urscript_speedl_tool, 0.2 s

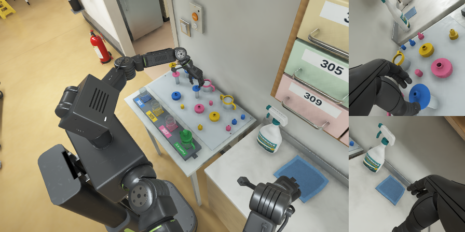R 204 695 187, 0 100 0, 80 0 60, 81, tips 13 -10 103, 18 89 104, 3 90 105, -11 90 102, -24 88 86. L -7 897 858, -1 100 0, -83 -1 55, 35, tips 12 -15 105, 20 -62 105, 5 -63 106, -8 -33 55, -18 -33 50. Base. Camera 1009, -12 80 58, 99 15 0

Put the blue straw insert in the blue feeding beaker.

speedl(in_tool([0.000, 0.000, 0.000, 0.00, 0.00, 0.00]), a=5) # right
rq_move(0) # right
set_thumb([0.000, 0.000, 0.000]) # right
set_index([0.000, 0.000, 0.000]) # right
set_middle([0.000, 0.000, 0.000]) # right
set_ring([0.000, 0.000, 0.000]) # right
set_little([0.000, 0.000, 0.000]) # right
speedl(in_tool([0.004, -0.002, 0.016, 0.00, 0.00, 0.00]), a=5) # left
rq_move(206) # left
set_thumb([0.000, -0.033, 0.000]) # left
set_index([0.000, 0.041, 0.000]) # left
set_middle([0.000, 0.046, 0.000]) # left
set_ring([0.000, 0.000, 0.000]) # left
set_little([0.000, 0.000, 0.000]) # left
set_base([0.000, 0.000, 0.00])
